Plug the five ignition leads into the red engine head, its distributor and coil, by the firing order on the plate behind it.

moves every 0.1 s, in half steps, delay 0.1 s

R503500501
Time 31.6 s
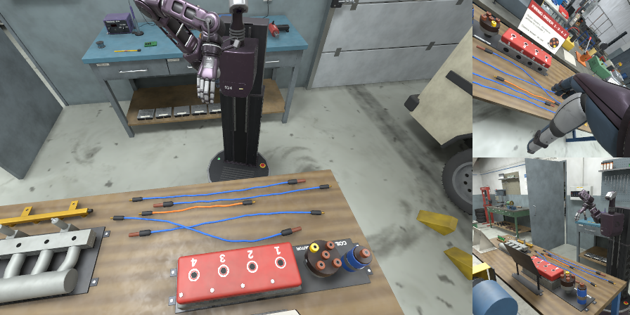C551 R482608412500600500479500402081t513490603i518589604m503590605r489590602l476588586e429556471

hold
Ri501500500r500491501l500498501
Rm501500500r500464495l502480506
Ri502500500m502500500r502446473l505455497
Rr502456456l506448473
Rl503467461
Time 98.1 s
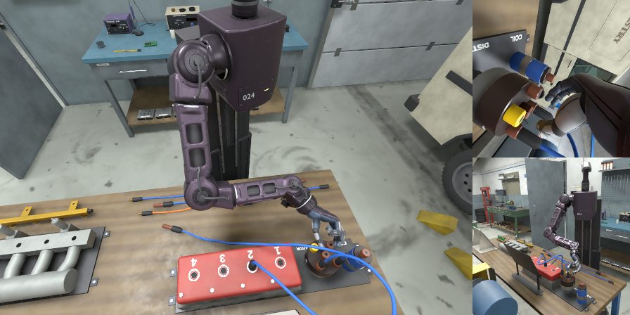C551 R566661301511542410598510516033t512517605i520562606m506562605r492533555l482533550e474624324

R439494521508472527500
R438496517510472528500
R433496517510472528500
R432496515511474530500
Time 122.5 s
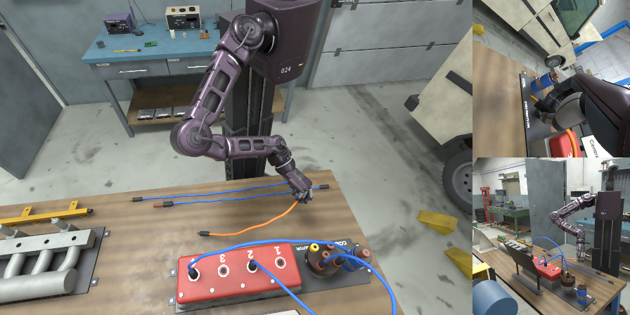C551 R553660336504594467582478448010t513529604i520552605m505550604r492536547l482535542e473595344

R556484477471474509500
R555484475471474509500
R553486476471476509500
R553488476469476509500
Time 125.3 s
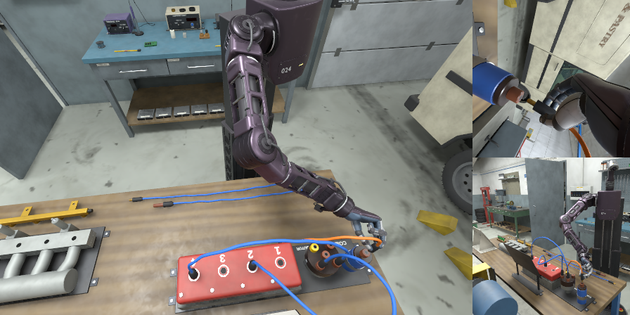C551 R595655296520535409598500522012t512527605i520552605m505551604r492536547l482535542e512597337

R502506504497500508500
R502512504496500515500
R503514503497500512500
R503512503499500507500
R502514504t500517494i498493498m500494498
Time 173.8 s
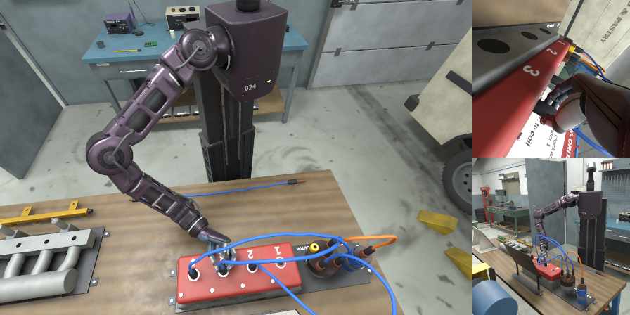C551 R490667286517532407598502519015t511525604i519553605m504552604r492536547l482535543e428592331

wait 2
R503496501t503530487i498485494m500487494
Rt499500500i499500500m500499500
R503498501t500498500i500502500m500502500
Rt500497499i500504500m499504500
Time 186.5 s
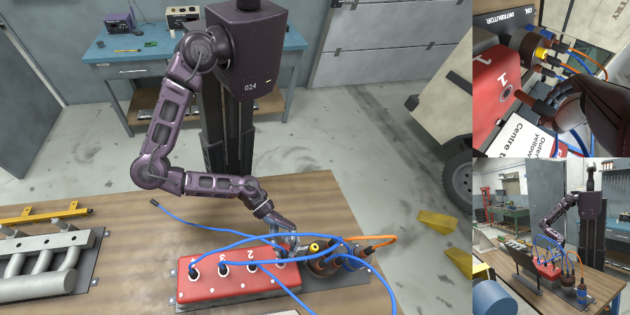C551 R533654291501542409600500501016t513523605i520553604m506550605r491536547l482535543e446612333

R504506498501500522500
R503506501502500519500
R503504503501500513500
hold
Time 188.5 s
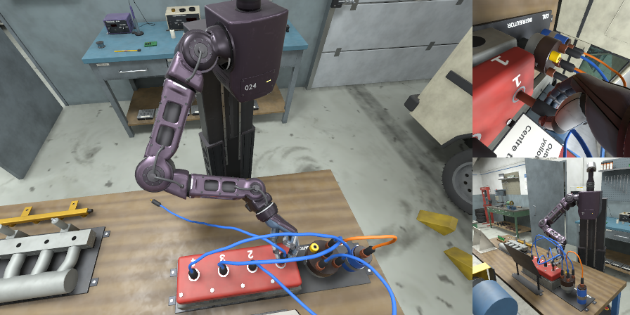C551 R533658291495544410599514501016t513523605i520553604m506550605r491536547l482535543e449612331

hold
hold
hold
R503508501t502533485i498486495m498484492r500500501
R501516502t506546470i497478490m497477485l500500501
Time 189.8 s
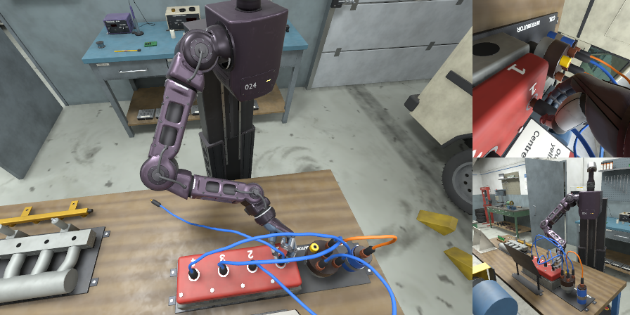C551 R532665291496543410599513502014t511525604i519553604m505550605r492536547l481535543e451615333

R493524499
hold
R494524496
hold
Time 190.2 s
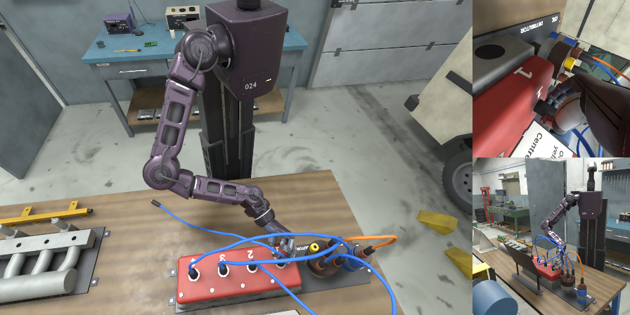C551 R532668291496543410599513501014t511525604i518553604m505550605r492536547l481535543e451616334

hold
R497514497
R499506498
R500498500
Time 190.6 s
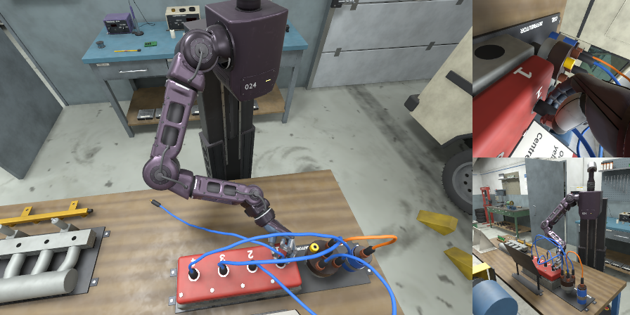C551 R532667291496543410599513501014t511525604i518553604m505550605r492536547l481535543e451616333

R503494501
R503494501
hold
hold
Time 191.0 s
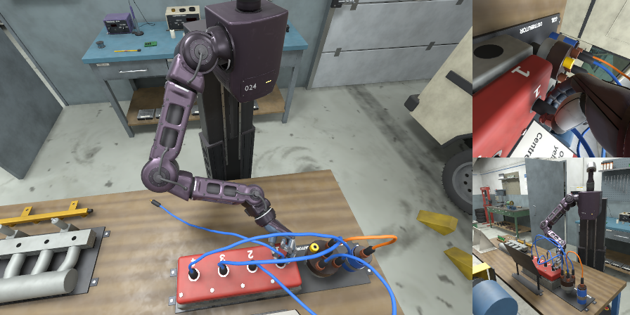C551 R533667291495544410599514502014t513525604i519553605m506550605r492536547l481535543e451615333

Rt503529487i498486495m499486493
Rt499500500i500499500m500499500
R503498501t500498500i500502500m500502500
Rt499497500i500504500m499504500
Rt499491499i500511500m499511499r500500501l500500501
Ri500511500m500510500r500497503l501498503
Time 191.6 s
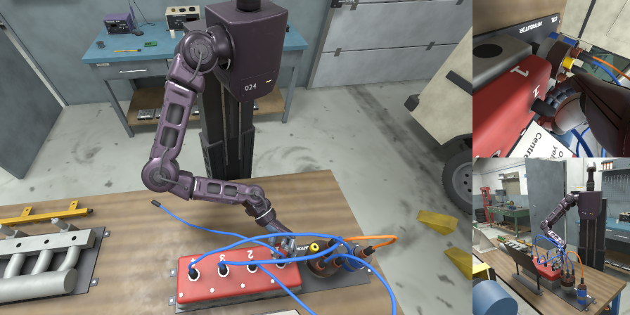C551 R533666291495544410599514501019t514522605i519555605m506552605r492536547l481535543e451615333

Rt499495500i500505500m500507500r500499504l500499504
Rt500500501i500499500r500498504l501499505
Rr500501504
Rt500502500i501498500r500499504l501499503
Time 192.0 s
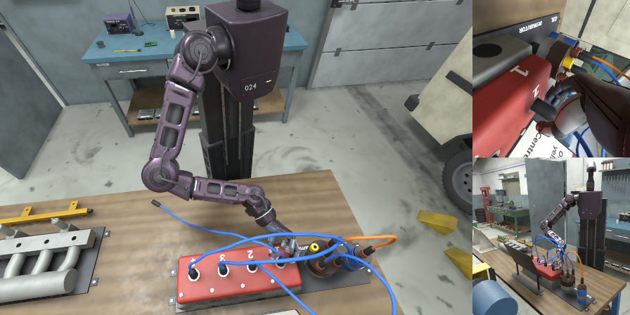C551 R533666291495544410599514501036t513515604i519564605m505562605r492534551l482534546e451615333

Rr500500503
hold
Rr500500501l500500501
R501500506i500501500
R495496528t501513497i499494499m500494498r500500499l500500499
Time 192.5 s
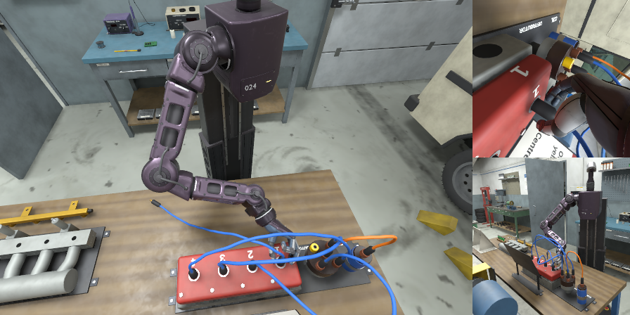C551 R533666291495544410599514501033t513517604i520562605m505562605r492534555l482533549e451615333

R488494551t500502500i500498500m500498500r500500501l501500500
R472492561504496509500t501519495i499491498m500491497r500500499l500500499
R459490556511490519500t499495501i500501500m500501501r500500501l500500501
R453490543517488528500i500502501
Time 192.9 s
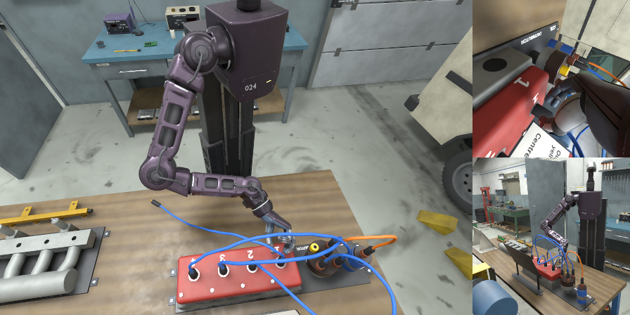C551 R531666297495544411599515502024t513523603i520559605m505559604r492534555l482533550e448615335

R454490534518488529500
R453492528520488530500
R452492526522488530500
R450494525522490530500e477450478
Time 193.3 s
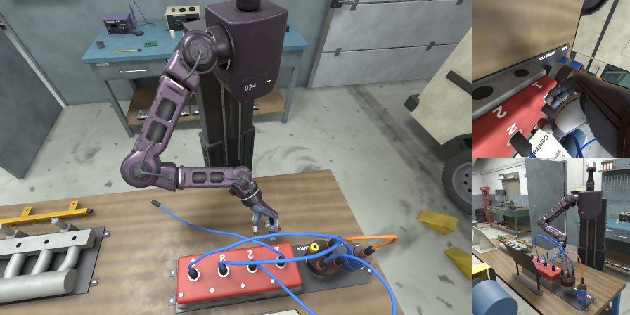C551 R520664307493554416593534514028t512519604i520560605m505560605r492534556l482533550e441607332

R447494524524490529500
R446494522526492528500
R444496523526492528500
R442496522528492527500
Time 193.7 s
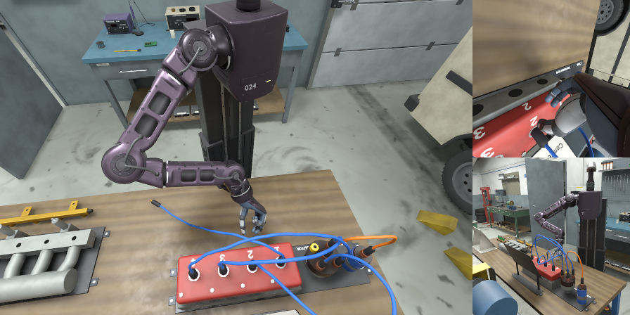C551 R510663311488564424585547526029t512518604i520560605m505560605r492534556l482533550e436598328

R440498523528494527500
R440498523529494524500
R438500523530494524500
R434500523532496523500
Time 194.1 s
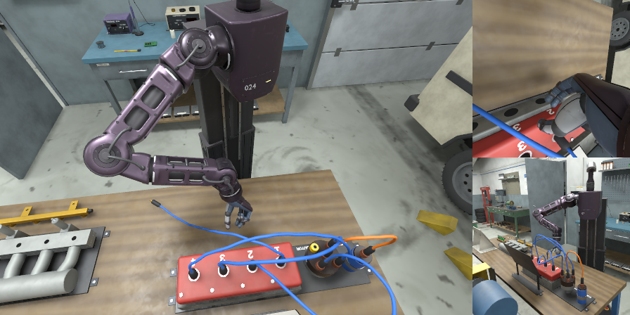C551 R496663316478575438572556542029t512518604i520560605m505560605r492534556l482533550e431590328

R433502526533496520500
R429504527534496518500
R427506528534498518500
R425508529535498515500
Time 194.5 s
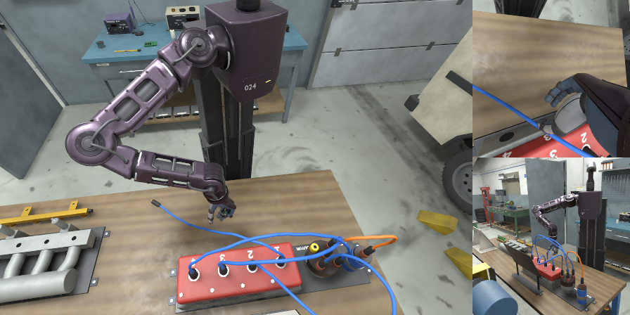C551 R484664321469583453563555555029t512518604i520560605m505560605r492534556l482533550e425583329

R426510531536496512500
R423514534537496510500
R422516535538496507500
R418518537537496505500
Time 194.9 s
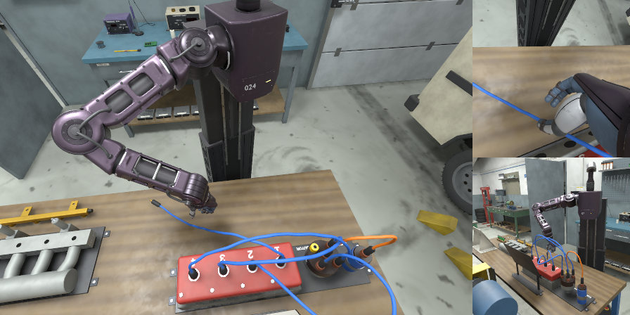C551 R466666329462589476556543571029t512518604i520560605m505560605r492534556l482533550e420579333

R415520540538494501500
R412526544537494499500
R411532546536494497500
R415538549529494496500
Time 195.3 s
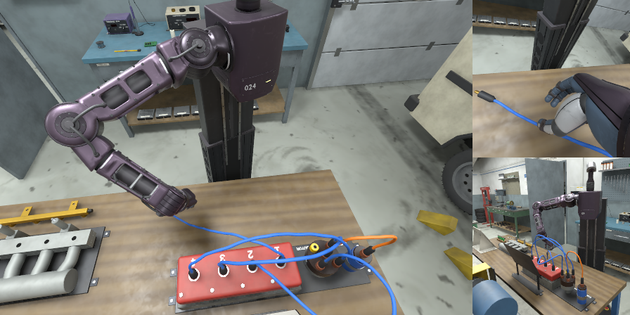C551 R448671337461592499553523582029t512518604i520560605m505560605r492534556l482533550e416576337

R418542548520494495500
R426544544510496498500
R438546539
R458542528
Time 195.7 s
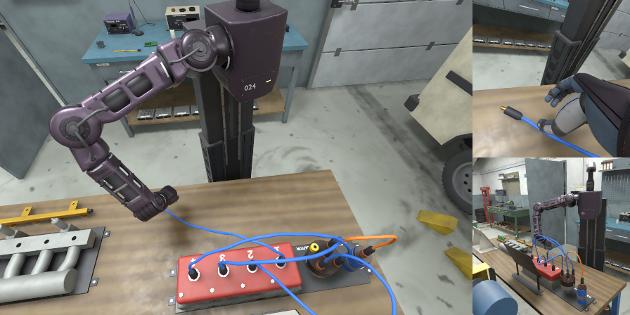C551 R430679347463592512550509586029t512518604i520560605m505560605r492534556l482533550e415579339

R473536519
R488522508
R497508503
hold
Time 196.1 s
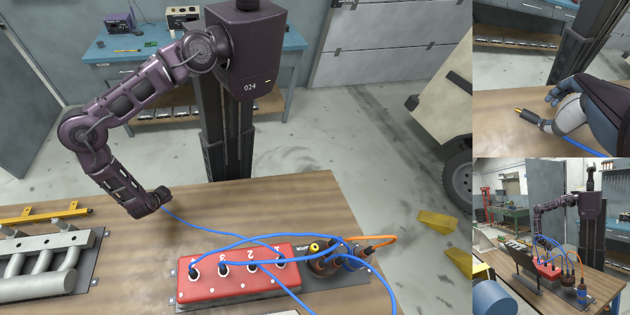C551 R424687351463592512550509586029t512518604i520560605m505560605r492534556l482533550e416583340

hold
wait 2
R504498498
hold
hold
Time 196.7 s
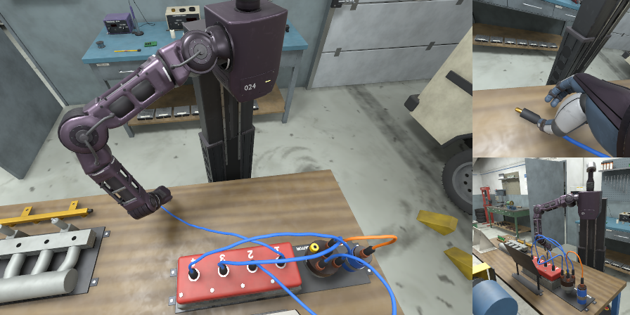C551 R424687351463592512550509586029t512518604i520560605m505560605r492534556l482533550e416583340

hold
R495516502
R487534506
R484546509e521538493
R484546509t500504500i500495500m500496500
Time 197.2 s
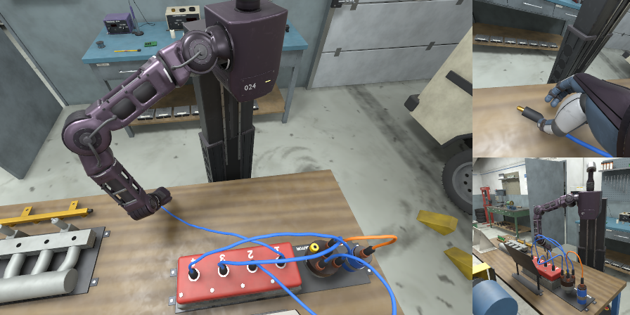C551 R423689351463592512550509586029t512518604i520560605m505560605r492534556l482533550e417585339

R487540506
R489530505t500504500i500494500m500496500
R495516502t500503500i500494500m500496500
Rt500503501i500494500
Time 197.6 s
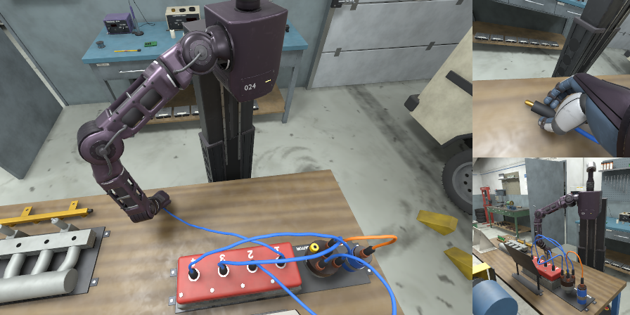C551 R419698353463592513550508586021t512522604i520555605m505555604r492534556l482533550e421592339

Rt500503500i500494500m500499502
R498506496t500499500i500497500m500499502
Ri500500499m500499502
hold
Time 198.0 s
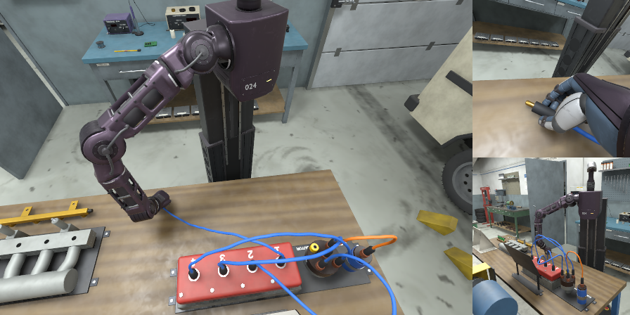C551 R419698354463592513550508586016t512523605i520550606m506551603r492534556l482533550e421593339

Rm500499502
Rt501505499i500498500m500503502
Rt501513497i499494499m499500501r500500498l500500498
Rt502519494i498491497m499497499l501500498
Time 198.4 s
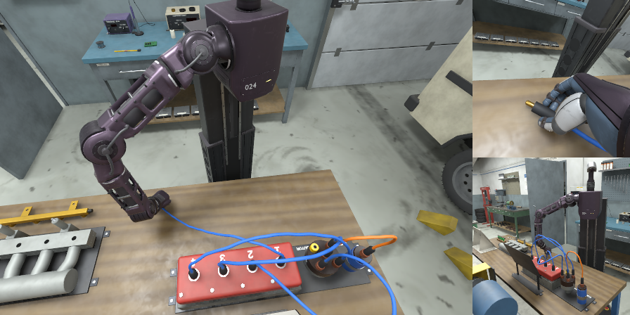C551 R419698354463592513550508586016t512522604i520551605m506549603r492534556l482533550e421593339

R505492496t502519494i498490496m499495499r500500497
R513468494497500499500i498490496m500494499l501500498
R532440492497502497500t502513496i499491497m500495498r500500498
R555420491492504493500t501509498i499493498m500496499r500500498l500500498
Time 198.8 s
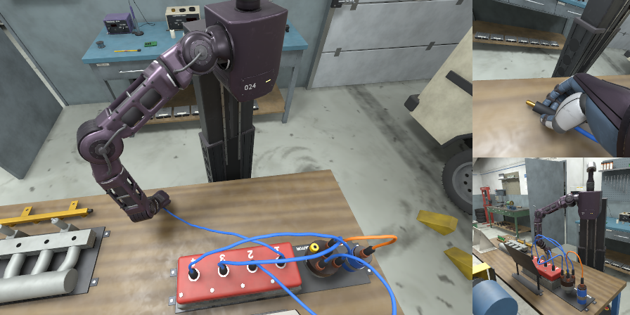C551 R420696353464592512550509586010t512527604i520549605m505550603r492534553l483533548e420590339

R574418489489504490500t501510497m500496498r500500498l500500498
R586426486488504488500t502512496i498492497m500495498r500500498
R593436482487504486500t502515495i498491496m500494497r500500498l500500498
R597444481487506486500r500500498
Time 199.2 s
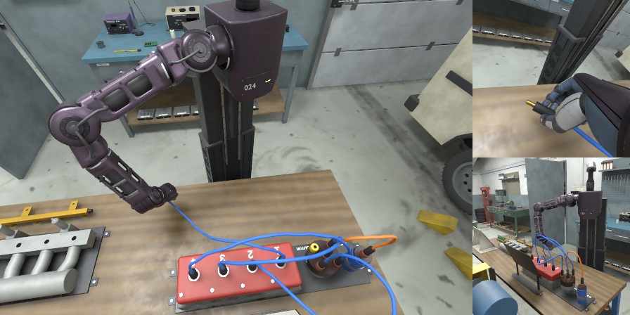C551 R431682351469595507553511584010t512526604i520549605m505549603r492534551l482533546e414577341

R600448479487506486500t502517494i498490496m499493497r500501498l500501498
R600454479487506486500m499494498
R603458480486506484500
R605462479485506485500
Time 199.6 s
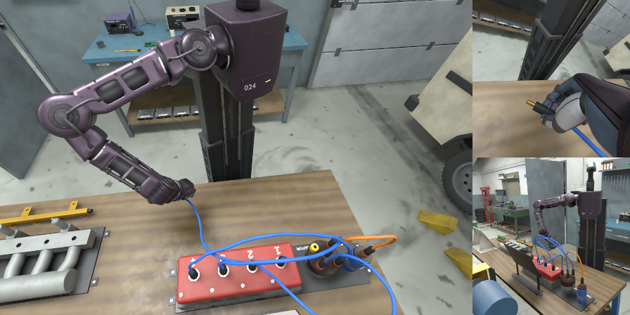C551 R453670346479598498557514581009t512527604i519548605m505548603r492534548l482534544e413573341

R606464477484506483500r499501499l500501499
R604466478484506483500t501514496i499491497m500495498
R606468477484508483500t501511497i500493498m500497499
R608472476484508483500r500501499e531520466
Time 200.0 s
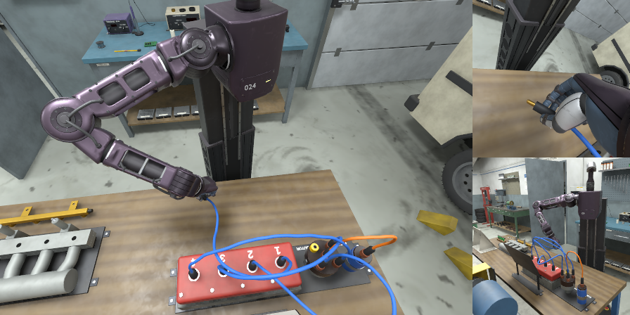C551 R472663341489599489562516577009t512527604i519548605m505548603r492535548l482534543e416575337

R608474476483508481500
R608474476480508480500
R605478475480510480500
R606480472478510479500
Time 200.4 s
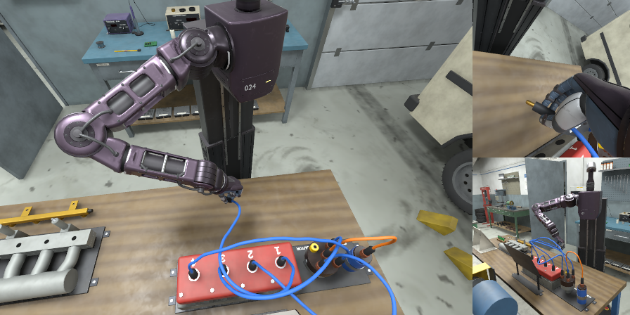C551 R496657335501597476569517571010t512526604i521548605m505548604r492536547l482535542e423581331

R606482472477510478500t501513496i498492497m500496498
R608484471476512476500t501515496m499495498
R604488469474514477500t501516494i498491496m499494497
R599490467473514475500t501517494i498490496
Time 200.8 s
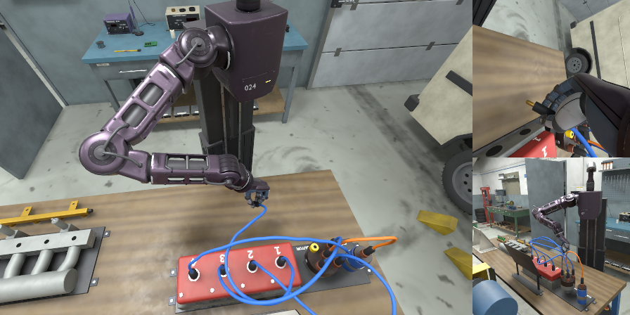C551 R518653329513591460576516563010t513526604i520548605m505548603r492536547l482535542e434589325

R595494466471514476500t501518494i498489496m500493497
R586498468471514476500
R577502467471514476500
R570504464471514476500
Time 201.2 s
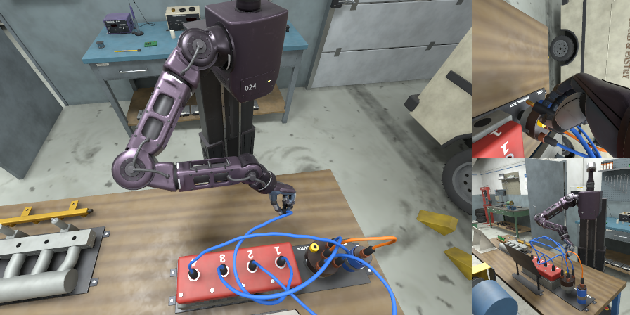C551 R536651322522581445584514553009t513526604i521548605m505547603r492536547l482535542e445601324

R562508463471514476500
R554512460471514476500
R547514457470514476500
R540516453470514478500
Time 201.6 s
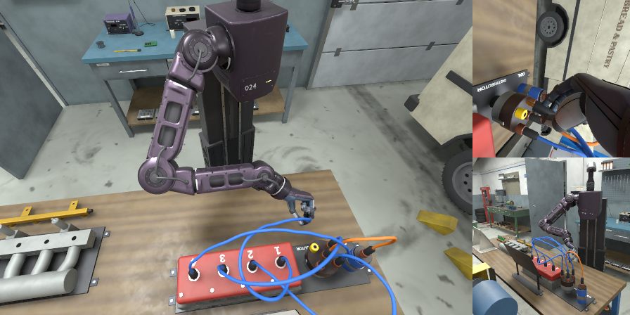C551 R550651314528564429590507542009t513526604i521547605m505547603r492536547l482535542e453613330

R530518454477512484500
R522516455485506491500
R513510466491502495500t500515495i497491497m500495498
R506504484t500512496i498492497m500496498
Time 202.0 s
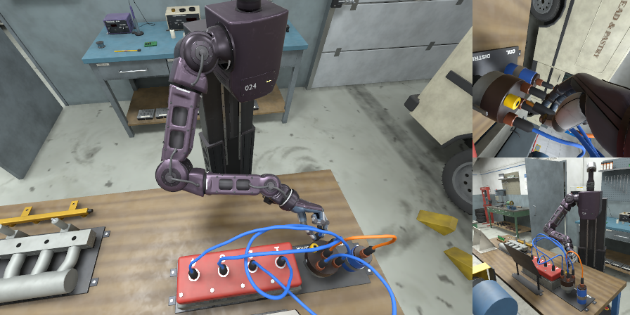C551 R558654303529546416594500533009t513526604i521547605m505547603r492536547l482535542e459621337

hold
hold
Rt500514496i498492497
hold
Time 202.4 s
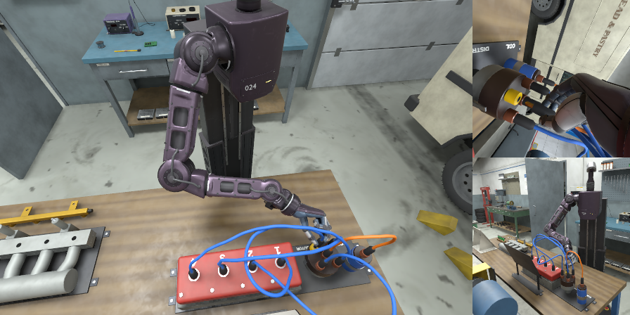C551 R559655301530544415594500533011t512524605i521548606m506548603r492536547l482535542e459622337

R501502502
hold
hold
R501500502
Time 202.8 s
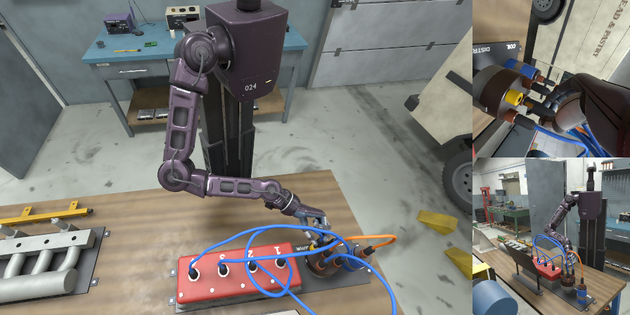C551 R559655301530544415594500533012t512523605i520548606m506548603r492536547l482535542e459622337

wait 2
R503508503500500504500
R504516505499500507500
R504518505t501518495
R503514503499500503500t501517495m499496498
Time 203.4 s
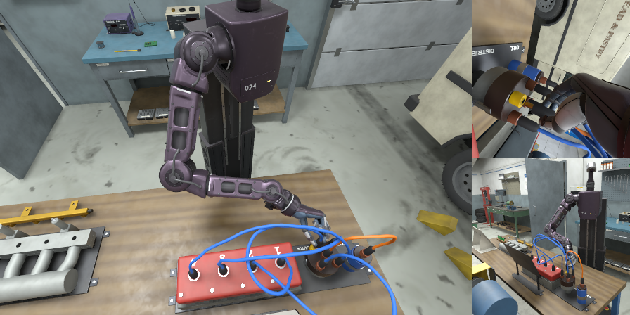C551 R559657301529545415594502533013t512523605i520548606m506548603r492536547l482535542e460622337

R503512503
R501512502t501517495m499495498
R501508502t501516495
Rt502517495
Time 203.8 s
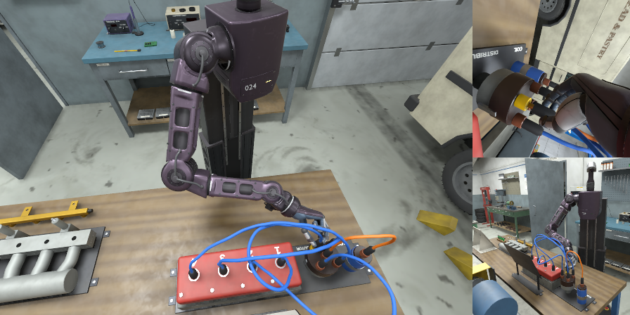C551 R559659301528545415594503533013t512523605i520548606m505549603r492536547l482535542e461623338

Rt502519494i498490496m500493497
Rt503521494
Rt503522493i498489496m500492497
hold
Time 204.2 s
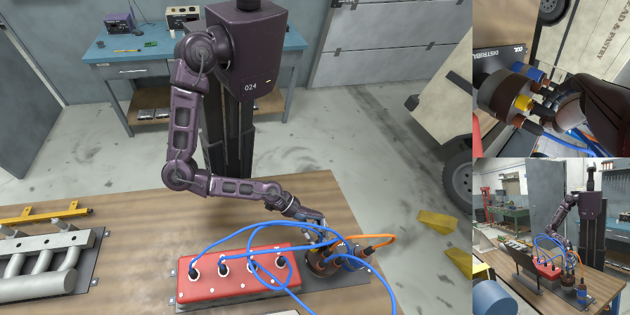C551 R559659301528544415594503533012t511524605i520548606m505549603r492536547l482535542e461623339

hold
hold
R500508500499500498500t504527490i497486494m499489495r500500501
R497512499500500496500t507541477i495478489m499482489l500500501
R496516500t510550464i494473483m498477484
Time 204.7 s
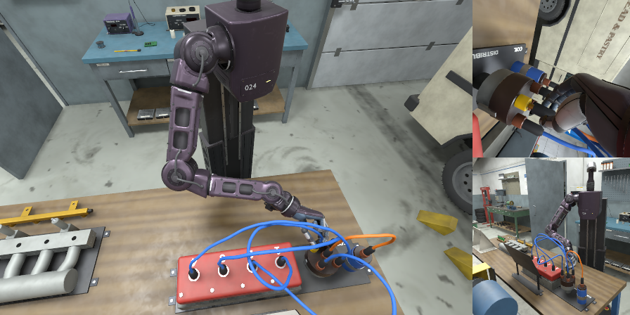C551 R559660301529544415594503533012t511524605i520548606m505549604r492536547l482535542e461624339

R497518497i494473483
R496524495t510550464i494471483m499476484r500500499
R495530494
R494530492l500500499
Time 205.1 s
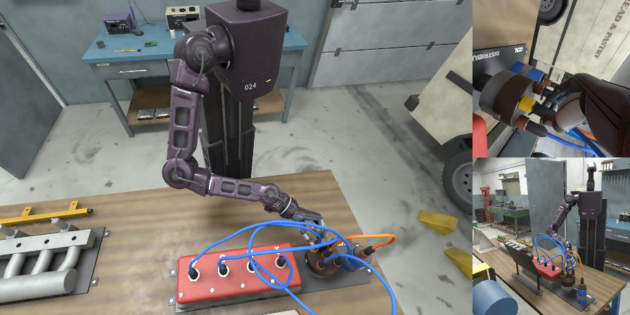C551 R559661301530543415594500534010t511525605i520548605m505548604r492536548l482535543e461625341

R491532491t511550462i494472483m499477485
R491532491
R493532490
hold
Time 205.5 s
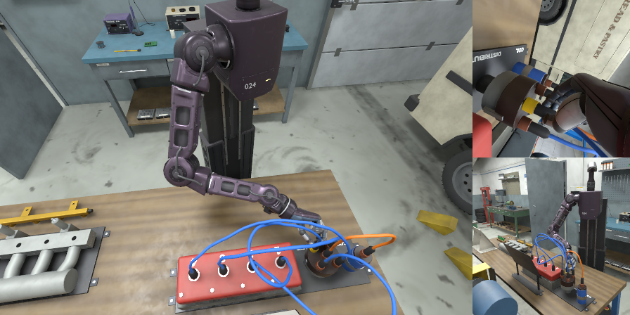C551 R559663301531542415594500534010t509525604i519548606m504549604r492536547l481535543e461626343

hold
R497520493
R498510495
R501500497
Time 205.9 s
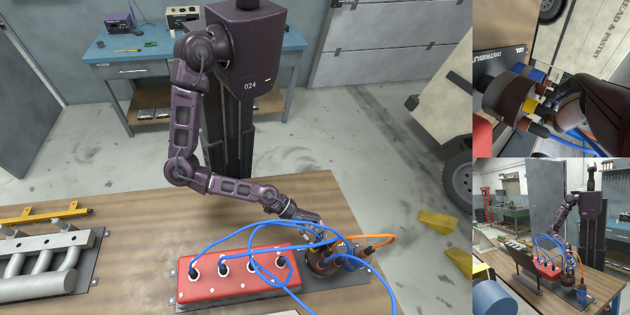C551 R559663301531542415594499534010t509525604i520548606m504549604r492536547l481535542e461626342

R503494501
R503494501
hold
hold
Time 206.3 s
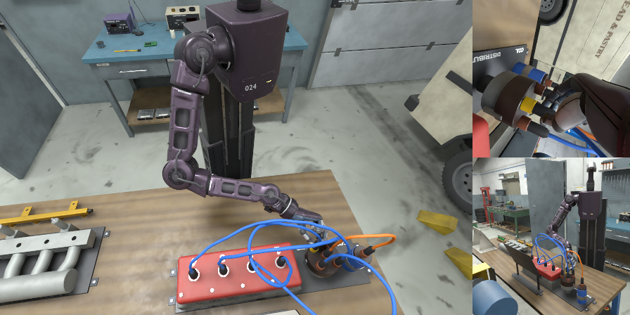C551 R559662301529544415594501533010t511525604i520548606m505548604r492536547l481535542e461625341

Rt504530487i496485494m500487494
Rt499500500i500499500m500499500
Rt500498500i501502500m499502500
Rt499496499i502503499m498504499
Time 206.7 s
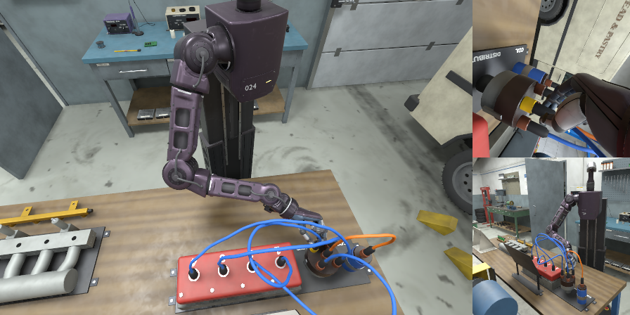C551 R559662301529544415594501533012t512524605i519549606m507549605r492536547l481535542e461625341

Rt500492499i500511499m499511500r500500501l500500501
Ri500513499m500512501r500498505l501498504
Rt501496500i499508500m500506501r500499504l501499503
Rt501501500l501499505
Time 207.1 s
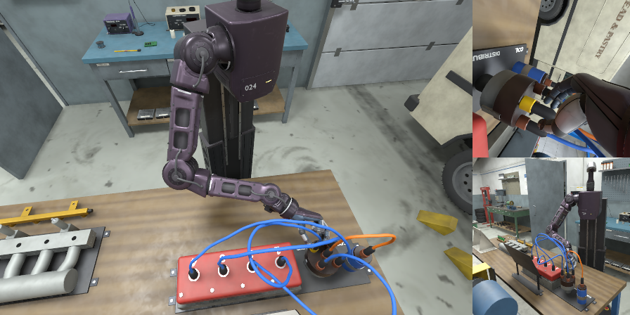C551 R559661301529544415594501533029t512517604i521558605m505559605r492535548l481534544e461625341

Rr500500502
Ri500499500l500499503
Rr500500502
Rr500500502l500500501
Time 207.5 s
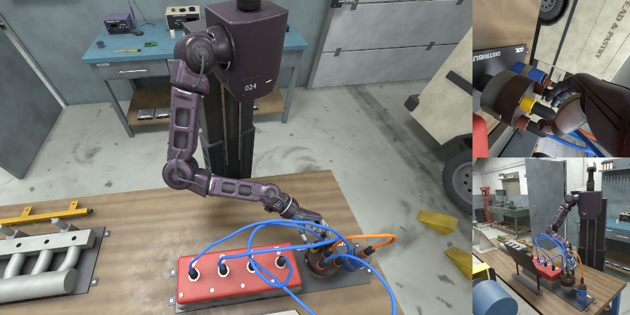C551 R559661301529544415594501533030t513518604i520561605m505560605r492534552l482533548e461625341

Rl500500501
R501500506r500500502
R494498525
R486494546
R478486569
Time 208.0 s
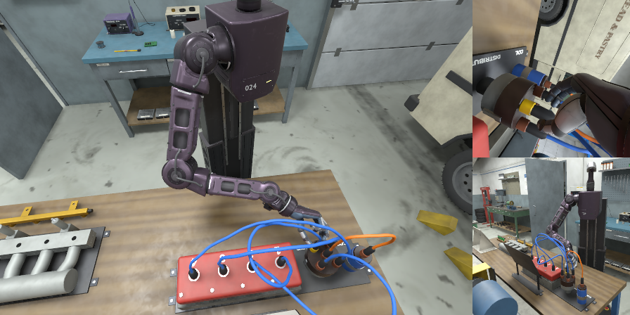C551 R559662303529544415594501533030t513518604i520560605m505560605r492534555l482533550e460625342

R473480582e464508532
R472474589e462506532
R471470587
R473466582
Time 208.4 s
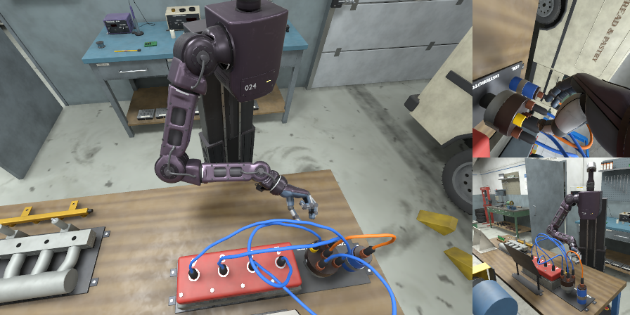C551 R553658318529544415594501533030t513518604i520560605m505560605r492534555l482533550e453627348

R476464579
R482468563
R487476545
R493488523
